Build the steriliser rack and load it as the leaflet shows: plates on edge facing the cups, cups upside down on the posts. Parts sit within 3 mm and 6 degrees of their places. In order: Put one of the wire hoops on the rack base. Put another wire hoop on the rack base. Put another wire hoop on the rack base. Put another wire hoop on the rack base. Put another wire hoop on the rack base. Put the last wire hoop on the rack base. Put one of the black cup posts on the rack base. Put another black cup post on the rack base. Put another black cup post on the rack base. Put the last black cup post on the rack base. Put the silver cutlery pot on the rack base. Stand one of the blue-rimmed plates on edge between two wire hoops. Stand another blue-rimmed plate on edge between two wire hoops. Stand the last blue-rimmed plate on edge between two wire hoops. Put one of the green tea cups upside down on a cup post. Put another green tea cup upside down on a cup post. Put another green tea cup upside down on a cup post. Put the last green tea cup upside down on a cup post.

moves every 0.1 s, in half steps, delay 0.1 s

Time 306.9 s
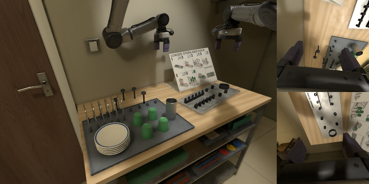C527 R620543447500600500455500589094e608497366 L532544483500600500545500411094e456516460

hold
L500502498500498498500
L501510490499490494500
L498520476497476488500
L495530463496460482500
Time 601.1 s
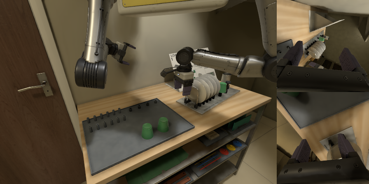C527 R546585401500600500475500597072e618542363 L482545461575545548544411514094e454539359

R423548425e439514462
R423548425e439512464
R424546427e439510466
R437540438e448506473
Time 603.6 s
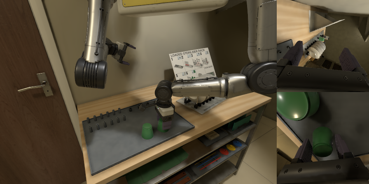C527 R520613376500600500475500597055e596547352 L482545461575545548544411514094e454538358

R500500500500500500460
R500500500500500500490
R500498500500500500490
R500498500500500500490
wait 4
R500478500
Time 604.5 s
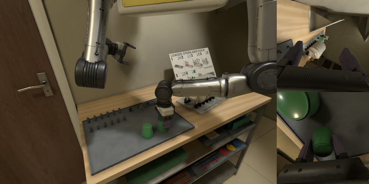C527 R520613376500600500475500597047e596547352 L482545461575545548544411514094e454538358

R504452502
R521432514
R544426528e545494508
R566430544500498500500
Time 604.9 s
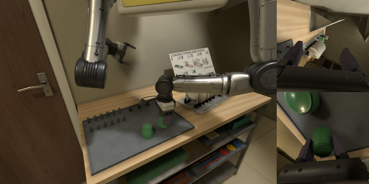C527 R522604376500600500475500597047e599546350 L482545461575545548544411514094e454538358

R579438553500496500500
R585444556500496498500
R583446556500496498500e570482530
R583446556e569478534
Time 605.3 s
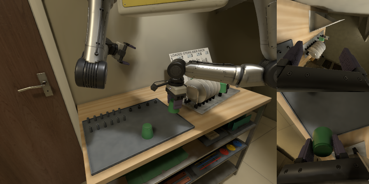C527 R537591386500600500473500596047e612543354 L482545461575545548544411514094e454539358

R583446556500496500500
R583446556
R581446556500496500500
R583444556
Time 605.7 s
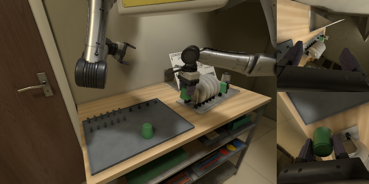C527 R554580398499600500471500596047e626538360 L482545461575545548544411514094e454539359

R583446556500496498500e569458534
R585452556
R587458560500496500500
R591474560
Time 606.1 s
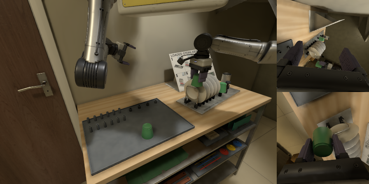C527 R571569409500600500469500595047e640530367 L482545461575545548544411514094e454538358

R593490561500496500500
R595498563
R595500563500496500500
R597500563500496500500e545444514
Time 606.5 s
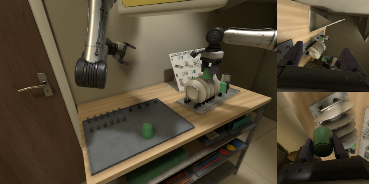C527 R589565422500600500466500594047e652518370 L482545461575545548544411514094e454538358

R597500563500496498500
R595502565502496498500
R593506563502496500500
R591522560500496500500
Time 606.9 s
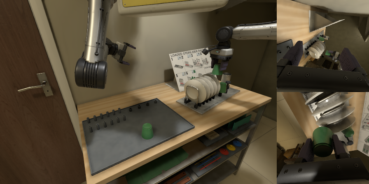C527 R609566435500600500463500593047e660508372 L482545461575545548544411514094e454539358

R589536558
R585548558500496500500
R583550556
R581552556502496500500
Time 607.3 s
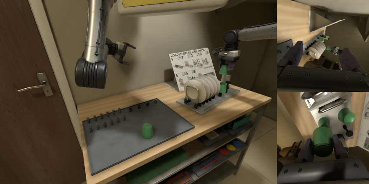C527 R627572447500600500461500592047e661506376 L482545461575545548544411514094e454539358

R574552551
R551554535500498498500
R527550516
R508534505
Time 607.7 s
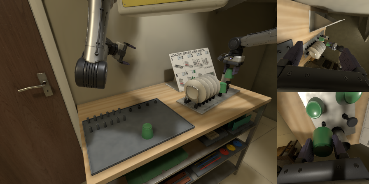C527 R642583457500600500460500591047e659510382 L482545461575545548544411514094e454539358

hold
hold
hold
R498500500
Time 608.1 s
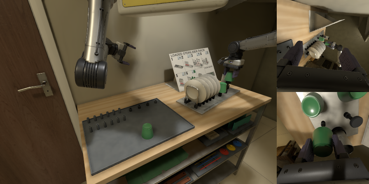C527 R643587458500600500459500591047e657512383 L482545461575545548544411514094e454539358

hold
R498500500
R498500500
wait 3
R502514502
R502530502502500502500
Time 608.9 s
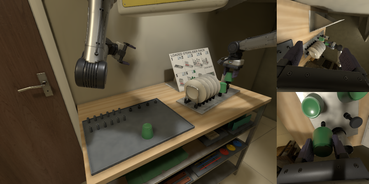C527 R643587458500600500459500591047e657512383 L482545461575545548544411514094e454539359

R500544502
R500548500
R500546500
R500542498
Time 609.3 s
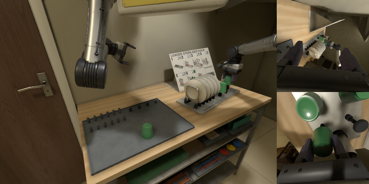C527 R643595458499600501459499591047e654515384 L482545461575545548544411514094e454539359

R500530498e491508507
R500520498e495504506
Re500500504
R500502500
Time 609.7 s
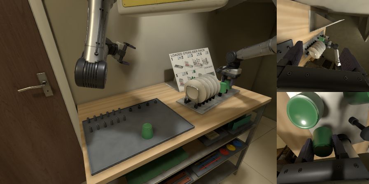C527 R643602458499600501459499591047e652518386 L482545461575545548544411514094e454539358

hold
hold
R500500500500500500525
hold
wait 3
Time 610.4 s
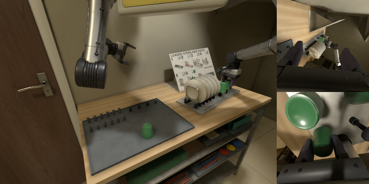C527 R643602458499600501459499591051e652518386 L482545461575545548544411514094e454539359

hold
hold
hold
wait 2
R500476500
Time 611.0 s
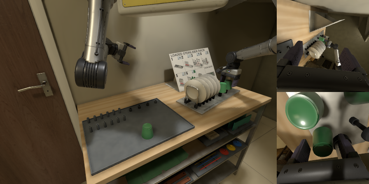C527 R643602458499600501459499591072e652518386 L482545461575545548544411514094e454539359

R496450500
R485426491
R468418479
R441426461
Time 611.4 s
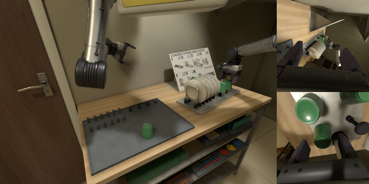C527 R642593457499600501459499591072e655514383 L482545461575545548544411514094e454539359

R422440449
R411450444
R411452444
R411458442
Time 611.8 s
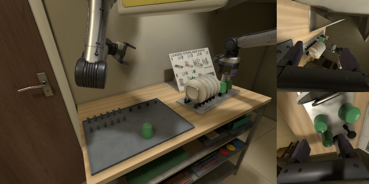C527 R628580448500600501459499591072e659510376 L482545461575545548544411514094e454539359

R407466439
R403482439e487518489
R401494439
R401500439
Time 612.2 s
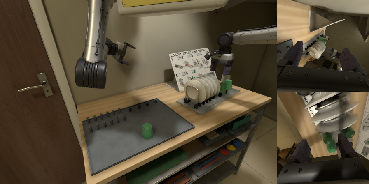C527 R609573436500600501459499591072e658511372 L482545461575545548544411514094e454539359

R401502437
R401502437
R401500437
R401500437
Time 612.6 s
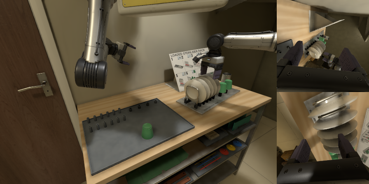C527 R589573423499600501459499591072e651520369 L482545461575545548544411514094e454539359

R403504437e439552490
R405516439e435552488
R407528441e429550484
R407536441e424548477
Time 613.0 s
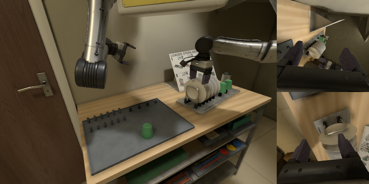C527 R569574410499600501459499591072e639531366 L482545461575545548544411514094e454539359

R407538439e424540475
R407538439e422536475
R407536439e422532475
R407536441500500500500e422530475
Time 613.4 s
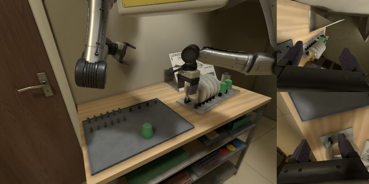C527 R550581398500600501459499591072e623540361 L482545461575545548544411514094e454539359

R407536441e420526475
R407536441e420520475
R407536439498500500500e420516475
R409536440e420512477
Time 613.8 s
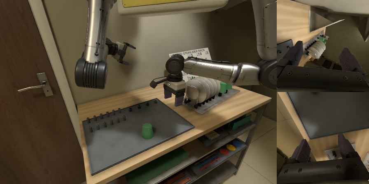C527 R531589386500600501459499591072e607545356 L482545461575545548544411514094e454539359

R409538442e422510477
R409536442e420506477
R411534444e421502481
R424528453
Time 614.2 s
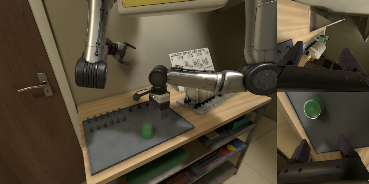C527 R512597374500600500460500591072e591548351 L482545461575545548544411514094e454539359

R445522465
R472512481
hold
hold
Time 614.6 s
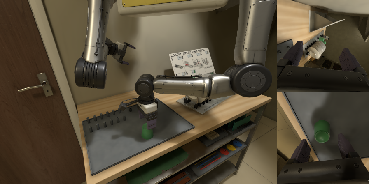C527 R500601366500600500460500591072e579547348 L482545461575545548544411514094e454539359

hold
hold
R502514498
R502528498
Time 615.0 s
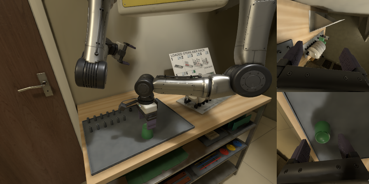C527 R500601366500600500459500591072e580547348 L482545461575545548544411514094e454539359

R502538498
R500540500
R500538500e497504512
R500532500
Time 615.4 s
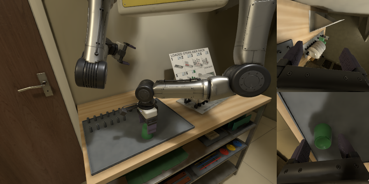C527 R500608365500600500459500591072e579547349 L482545461575545548544411514094e454539359

R500520500
hold
hold
R500500500500498500460
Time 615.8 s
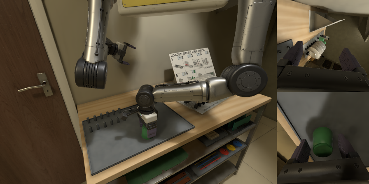C527 R500613365500600500459500591072e578548350 L482545461575545548544411514094e454539359

R500500500500498500460
R500500500500500500460
hold
hold
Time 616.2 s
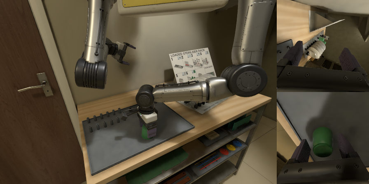C527 R500613365500600500459500591067e578548350 L482545461575545548544411514094e454539359

R500500500500500500460
R500500500500500500460
R500500500500500500490
R500500500500500500490
R500500500500500500490
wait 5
R500476500
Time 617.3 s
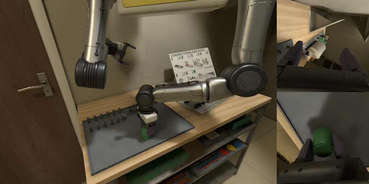C527 R500613365500600500459500591049e578548350 L482545461575545548544411514094e454539359

R504452502
R520434518e528498499
R543430536e543502510
R563438556e556502519
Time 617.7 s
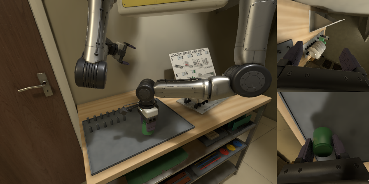C527 R502605366500600500459500591049e581547349 L482545461575545548544411514094e454539359

R575450563e562502524
R578454567e566500528
R578454569e564498530
R578456569e561496532
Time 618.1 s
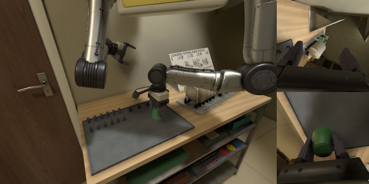C527 R516593379500600500459500591049e594548354 L482545461575545548544411514094e454539359

R578456569e561492532
R580456570e559490534
R578456569e559488534
R578456567e557486535
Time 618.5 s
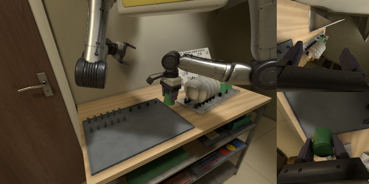C527 R532584393500600500459500591049e606546360 L482545461575545548544411514094e454538358

R578456567e557484535
R580456568e557482537
R578456569e555480537
R578456569e555476537
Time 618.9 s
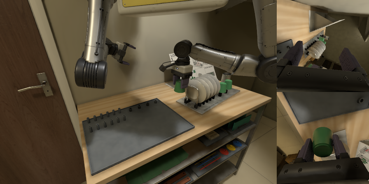C527 R548575407500600500459500591049e618543367 L482545461575545548544411514094e454539358

R578458569e555472537
R582468570e555470533
R584482572e556466529
R584494572e554464525
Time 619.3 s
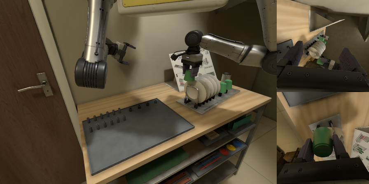C527 R564566421500600500459500591049e629537375 L482545461575545548544411514094e454538358

R586498574e550464525
R586500574e546464522
R586500574
R586500574
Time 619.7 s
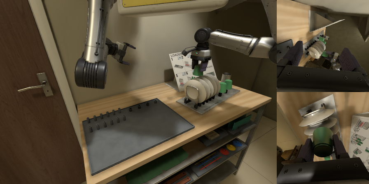C527 R581566436500600500459500591049e640530380 L482545461575545548544411514094e454539359

R586500574
R586500574
R586502574
R582518572
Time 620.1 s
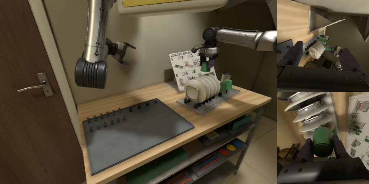C527 R599566451500600500459500591049e646524385 L482545461575545548544411514094e454538358

R580536568
R574548565
R574552565
R572554565
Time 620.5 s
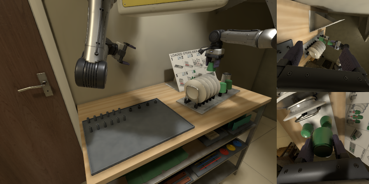C527 R615572466500600500459500591049e647521391 L482545461575545548544411514094e454538358

R567556558
R545556538e487502533
R522552520
R506534505
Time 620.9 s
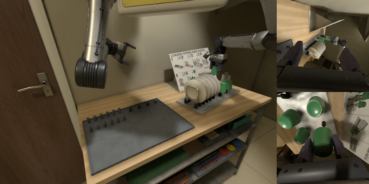C527 R629583477500600500459500591049e644521398 L482545461575545548544411514094e454539358

hold
hold
R500500500
R500502500
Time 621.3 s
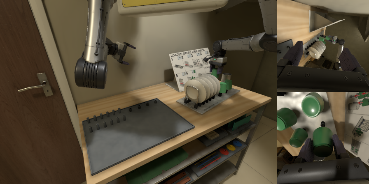C527 R629587478500600500459500591049e643522399 L482545461575545548544411514094e454539359

R500516500500500498500
R500530500
R498542500500500498500
R498546500
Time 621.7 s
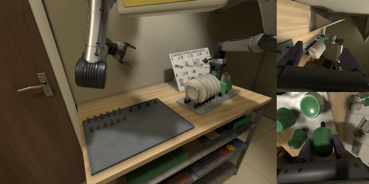C527 R629590478501600500459500591049e642523400 L482545461575545548544411514094e454539359

R498546500
R500542500
R500530500
R500518500
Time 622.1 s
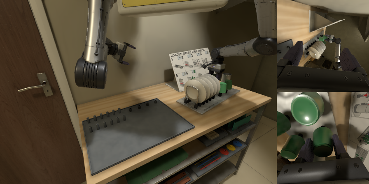C527 R629599478501600500459500591049e638526401 L482545461575545548544411514094e454539359

R500508500
hold
hold
R500500498500500500524
hold
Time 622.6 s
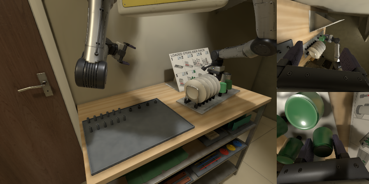C527 R629602478501600500459500591049e637527402 L482545461575545548544411514094e454539359

hold
hold
hold
hold
